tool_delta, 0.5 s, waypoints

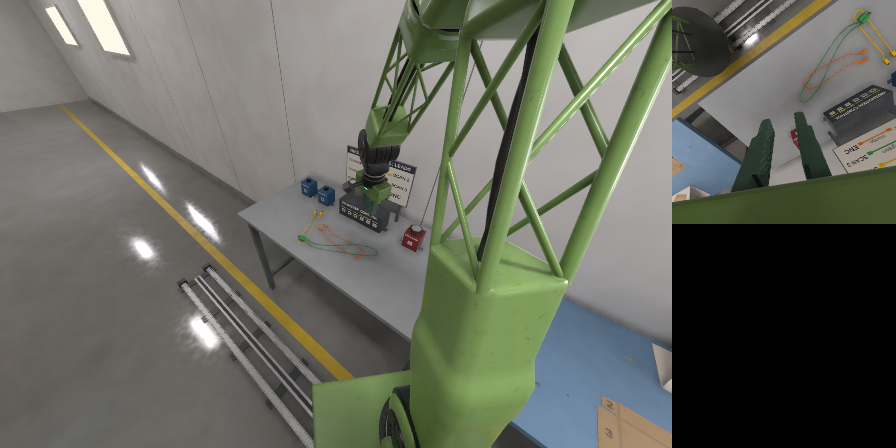R 110 467 593, 1 99 13, -54 -10 84, 27. Base. Head -7 41. Camera 895, 0 66 75, 100 0 0

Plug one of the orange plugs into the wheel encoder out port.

R476669562489515563500 B500500500
